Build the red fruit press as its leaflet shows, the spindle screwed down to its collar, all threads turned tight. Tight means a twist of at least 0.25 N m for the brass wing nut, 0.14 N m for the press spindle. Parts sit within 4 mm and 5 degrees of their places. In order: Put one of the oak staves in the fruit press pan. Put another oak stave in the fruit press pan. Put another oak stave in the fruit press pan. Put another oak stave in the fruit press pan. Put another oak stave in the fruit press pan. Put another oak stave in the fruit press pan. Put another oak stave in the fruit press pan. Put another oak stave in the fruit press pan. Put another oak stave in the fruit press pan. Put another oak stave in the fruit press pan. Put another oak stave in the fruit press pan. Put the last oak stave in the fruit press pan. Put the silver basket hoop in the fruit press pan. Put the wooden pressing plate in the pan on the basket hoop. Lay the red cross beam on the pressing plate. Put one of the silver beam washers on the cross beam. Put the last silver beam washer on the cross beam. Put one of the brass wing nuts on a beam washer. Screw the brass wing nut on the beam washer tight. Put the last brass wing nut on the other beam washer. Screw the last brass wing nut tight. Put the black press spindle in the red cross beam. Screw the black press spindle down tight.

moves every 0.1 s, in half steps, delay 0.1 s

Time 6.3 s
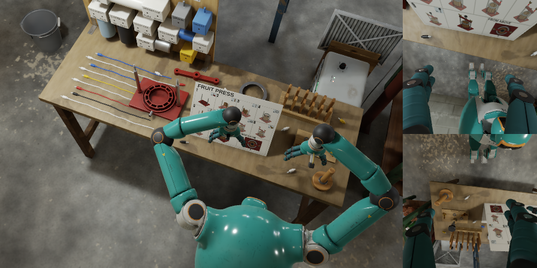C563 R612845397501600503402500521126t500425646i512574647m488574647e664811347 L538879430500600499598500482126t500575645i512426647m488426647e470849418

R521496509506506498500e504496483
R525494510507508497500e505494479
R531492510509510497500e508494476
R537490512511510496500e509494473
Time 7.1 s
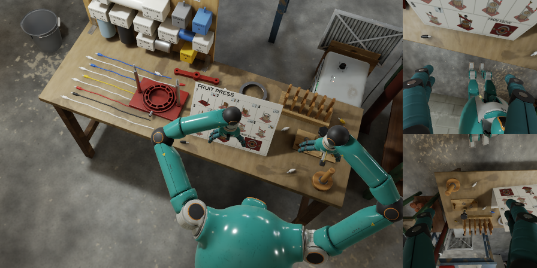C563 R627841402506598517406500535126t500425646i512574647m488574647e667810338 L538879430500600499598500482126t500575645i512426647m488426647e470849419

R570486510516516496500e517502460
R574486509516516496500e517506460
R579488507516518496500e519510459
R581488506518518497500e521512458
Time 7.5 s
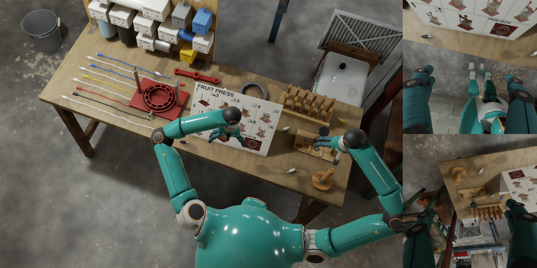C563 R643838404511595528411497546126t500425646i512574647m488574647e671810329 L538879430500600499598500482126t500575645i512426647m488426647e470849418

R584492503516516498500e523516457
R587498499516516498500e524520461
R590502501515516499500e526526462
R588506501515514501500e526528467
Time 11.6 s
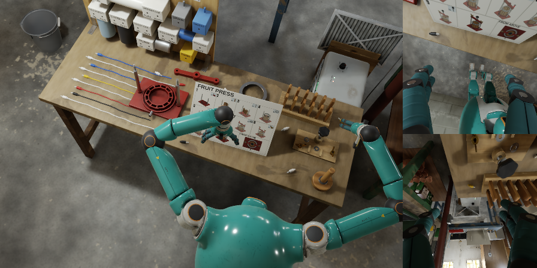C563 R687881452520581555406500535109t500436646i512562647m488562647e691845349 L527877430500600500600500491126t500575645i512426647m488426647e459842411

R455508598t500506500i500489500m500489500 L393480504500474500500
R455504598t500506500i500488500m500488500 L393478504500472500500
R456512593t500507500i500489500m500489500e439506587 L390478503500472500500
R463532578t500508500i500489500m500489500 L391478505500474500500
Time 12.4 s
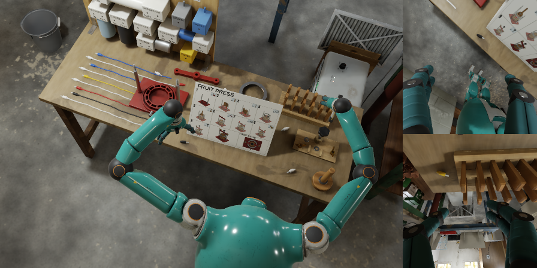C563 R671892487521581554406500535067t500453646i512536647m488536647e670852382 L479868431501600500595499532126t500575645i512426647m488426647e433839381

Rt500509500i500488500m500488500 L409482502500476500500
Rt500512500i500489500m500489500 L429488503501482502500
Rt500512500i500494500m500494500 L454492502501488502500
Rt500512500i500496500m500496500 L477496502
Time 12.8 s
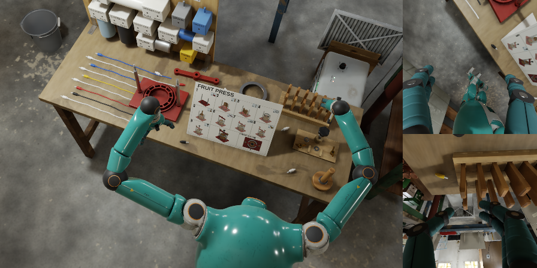C563 R671895487521581555406500535039t500466646i512522647m488522647e671853382 L459864431501600500588499548126t500575645i512426647m488426647e429839371

Rt500509500
R500500500t500507498i500493498m500493498
Rt500504500i500499500m500499500
R500502500t500506499i500496499m500496499
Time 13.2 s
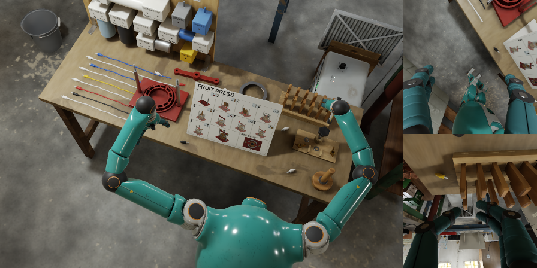C563 R671895487521581555406500535023t500477645i512517646m488517646e671853382 L457864431500600501587499549126t500575645i512426647m488426647e429839371

R507518497500502500500t500502501i500503501m500503501
R515534494500504500500
R517540494
R511540496500502500500i500501500m500501500
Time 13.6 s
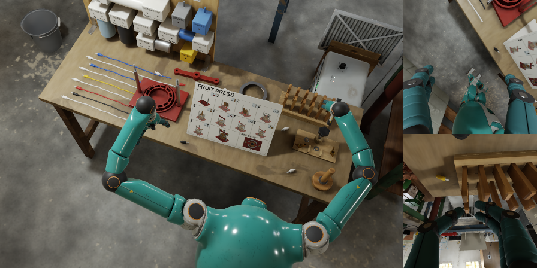C563 R672899486522581554407500537021t500480646i512518647m488518647e672855381 L457864431500600501587500549126t500575645i512426647m488426647e429839371

R506538498
R500532500
R500518500
R500506500
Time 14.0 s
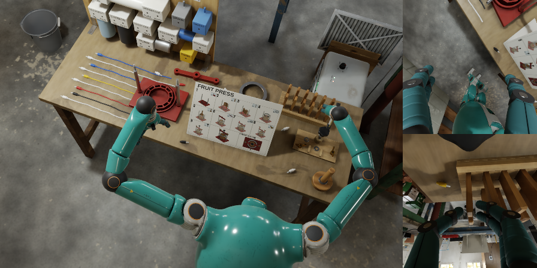C563 R674907486522581554407500538023t500479646i512519647m488519647e673859381 L457864431500600501587500549126t500575645i512426647m488426647e429839371

hold
Rt500505500i500496500m500496500
Rt500506500i500495500m500495500
Rt500506500i500495500m500495500
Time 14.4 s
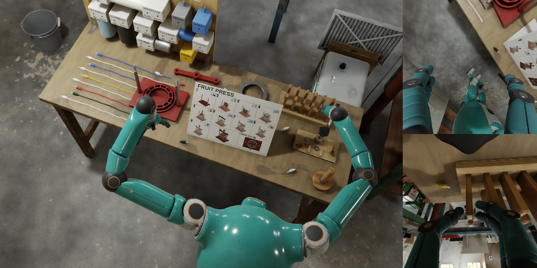C563 R674908486522581554407500538017t500483646i512516647m488516647e673859381 L457864431500600501587499549126t500575645i512426647m488426647e429839371

Rt500506500i500495500m500495500
Rt500506500i500495500m500495500
Rt500504500i500495500m500495500
Rt500506497i500496498m500495498
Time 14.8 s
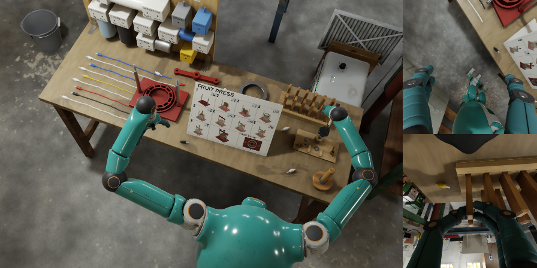C563 R674908486522581554407500538009t500487647i512513647m488513647e673859381 L457864431500600501587499549126t500575645i512426647m488426647e429839371

Rt500517491i500487494m500487494
Rt500527484i500480490m500480490
Rt500529483i500478489m500478489
Ri500477489m500478489
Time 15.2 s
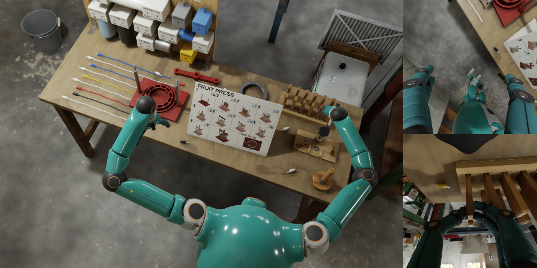C563 R674908486522581554407500538006t500489645i512512646m488512647e673859381 L457864431500600501587500549126t500575645i512426647m488426647e429839371

hold
hold
hold
hold
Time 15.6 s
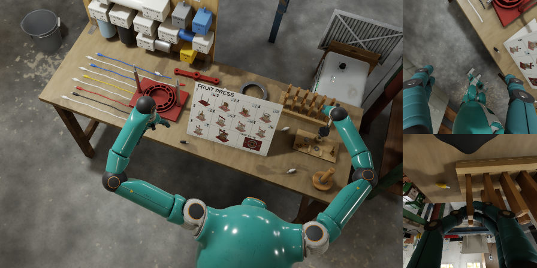C563 R674908486522581554407500538006t500489645i512512646m488512646e673859381 L457864431500600501587499549126t500575645i512426647m488426647e429839371

hold
R500478500
R500456500
R500438500
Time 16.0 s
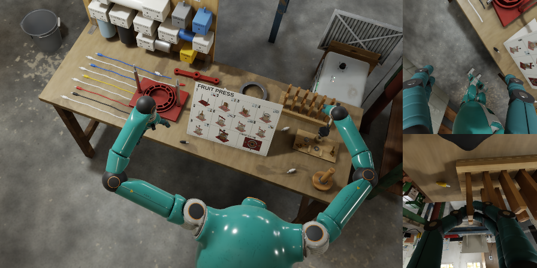C563 R674903486522581554407500538006t500489645i512512646m488512646e673857381 L457864431500600501587500549126t500575645i512426647m488426647e429839371

R499430496
R494414489
R488402479499498498500
R477402468496488491500e503448480
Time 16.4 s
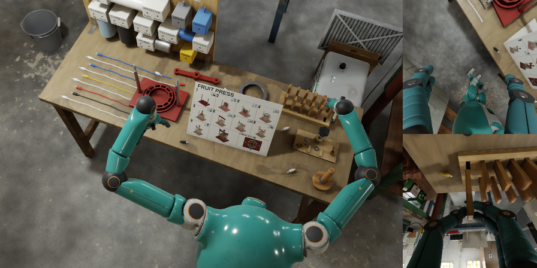C563 R673888484522581554407500537006t500489645i512512646m488512646e673852380 L457864431500600501587500549126t500575645i512426647m488426647e429839371

R471412462493474481500e504450477
R467432463486456467500e500458483
R467452470481440456500
R469462473477432451500
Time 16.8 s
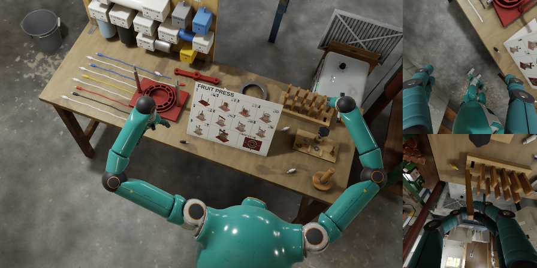C563 R666869476524581554403525506006t500489645i512512646m488512646e673840375 L457864431500600500587500549126t500575645i512426647m488426647e429839371

R469464473477430449500
R467466474477428449500
R465468475477430451500
R462470474475430452500
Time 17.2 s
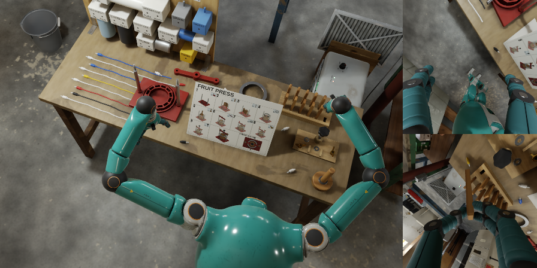C563 R658862470526581553431554452006t500489645i512512646m488512646e672835374 L457864431500600501587500549126t500575645i512426647m488426647e429839371

R462472474475430452500
R460472474474430452500
R460474474474430452500
R460474474474430452500e486472497
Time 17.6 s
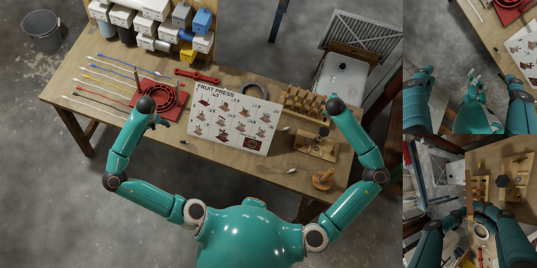C563 R651856465528581552480557421006t500489645i512512646m488512646e671831373 L457864431500600501587500549126t500575645i512426647m488426647e429839371

R460474474474430452500
R459476475474430452500
R459478475472430453500
R459478475472430453500
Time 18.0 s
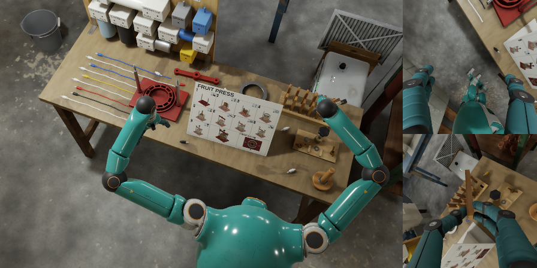C563 R642851459530581551542537417006t500489645i512512646m488512646e668826373 L457864431500600501587500549126t500575645i512426647m488426647e429839371

R458478473472430453500
R458478473470430454500
R458478473471430455500
R456480474468430454500e478474498
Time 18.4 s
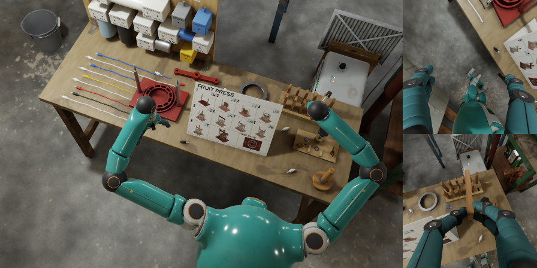C563 R631845453532581549589492455006t500489645i512512646m488512646e663821374 L457864431500600501587500549126t500575645i512426647m488426647e429839371

R457482476468430454500
R456482474469430456500
R456484474469430456500
R456482474469430456500
